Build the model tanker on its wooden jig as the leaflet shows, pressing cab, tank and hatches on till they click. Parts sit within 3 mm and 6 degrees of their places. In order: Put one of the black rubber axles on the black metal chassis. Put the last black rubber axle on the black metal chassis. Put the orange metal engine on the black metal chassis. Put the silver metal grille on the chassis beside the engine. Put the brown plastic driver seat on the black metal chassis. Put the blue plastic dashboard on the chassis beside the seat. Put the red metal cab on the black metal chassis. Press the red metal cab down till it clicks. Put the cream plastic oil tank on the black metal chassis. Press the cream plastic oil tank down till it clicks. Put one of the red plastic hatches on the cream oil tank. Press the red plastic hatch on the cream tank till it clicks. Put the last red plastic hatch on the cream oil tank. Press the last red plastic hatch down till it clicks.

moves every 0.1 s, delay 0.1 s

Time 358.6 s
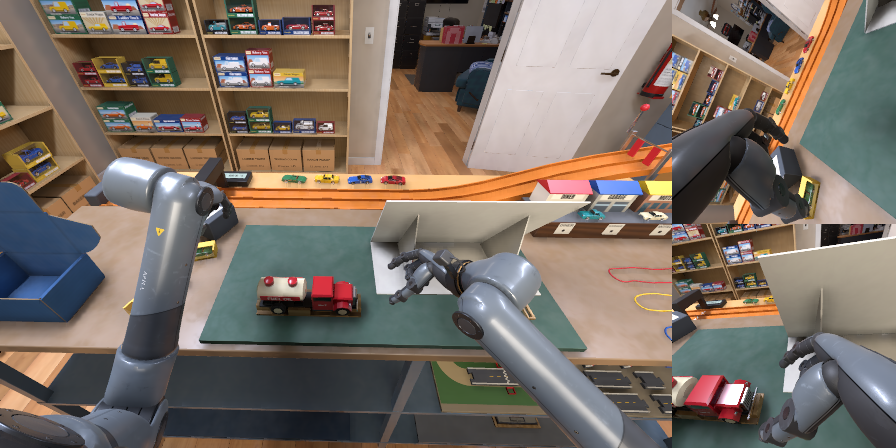C540 R535618344433574506523512597050t517501624i528591625m506544575r487540566e602608240 L426598367471593521460508409050t517499623i528408625m506456575r487460567e425619277

L476502487
L487502490
L495502495
L499501498
hold
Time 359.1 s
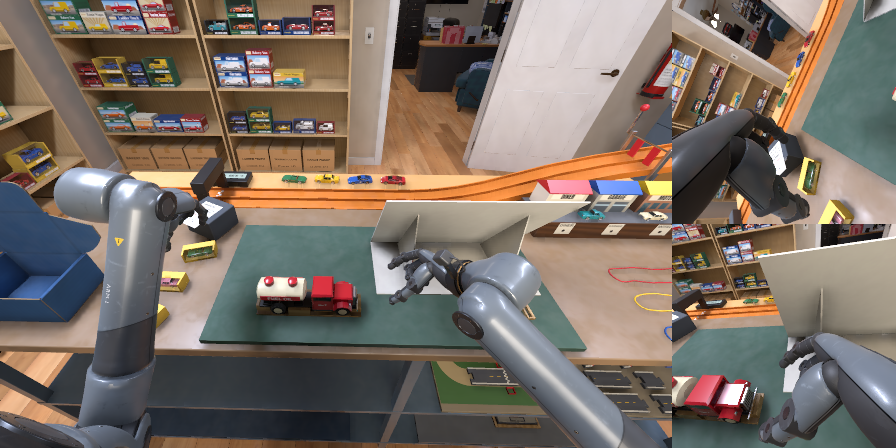C540 R535618344433574506523512597050t517501624i528591625m506544575r487540566e602608240 L419599363471593521460508409050t517499623i528408625m506456575r487460567e423620272

hold
L500500500500500499500
hold
hold
hold
hold
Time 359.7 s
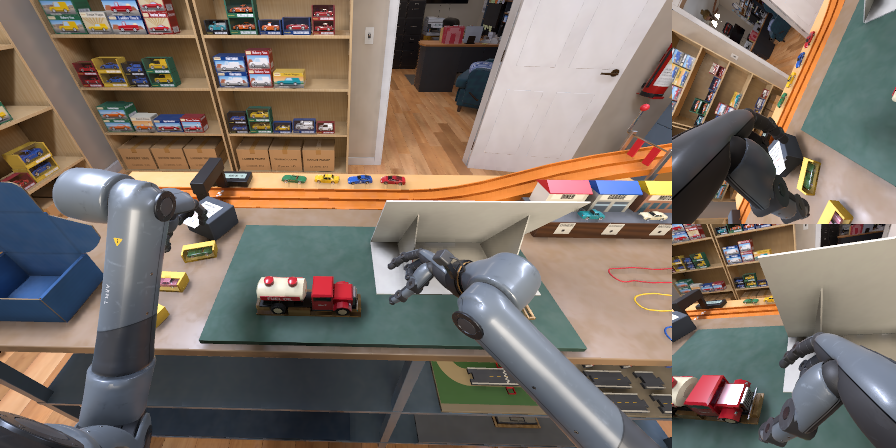C540 R535618344433574506523512597050t517501624i528591625m506544575r487540566e602608240 L419599363471594521460508409050t517499623i528408625m506456575r487460567e424620272

hold
hold
hold
hold
hold
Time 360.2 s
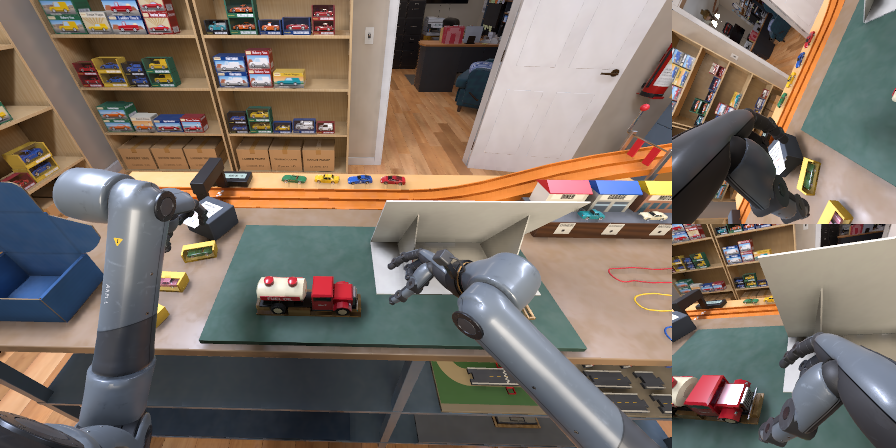C540 R535618344433574506523512597050t517501624i528591625m506544575r487540566e602608240 L419599363471594521460508409050t517499623i528408625m506456575r487460567e424620272

done
